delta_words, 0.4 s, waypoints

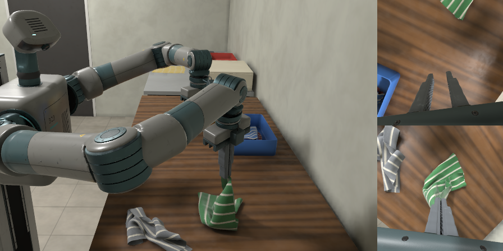R 114 490 873, 4 98 20, 75 -16 64, 2. L 45 509 1231, 0 100 0, -81 0 -59, 30. Base. Camera 676, 1 37 93, 100 -2 0

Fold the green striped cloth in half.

R right 2 down 47 near 54 tipaway 3 cw 4 tipleft 2 close 2 L right 16 down 9 near 44 cw 16 B500500500
